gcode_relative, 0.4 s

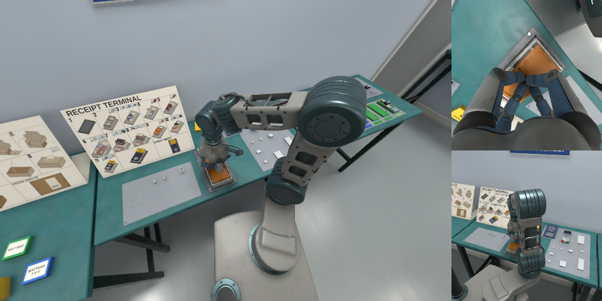R 361 178 67, 0 0 -100, -33 94 0, 20, tips 0 -19 158, 11 0 154, 0 20 158, -11 0 154. Base. Camera 13 158 636, 59 -4 -81, -6 -100 0

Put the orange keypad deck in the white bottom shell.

G91 G1 X1.6 Y-0.5 Z-5.2 A-0.7 B1.9 C0.0 S4.9
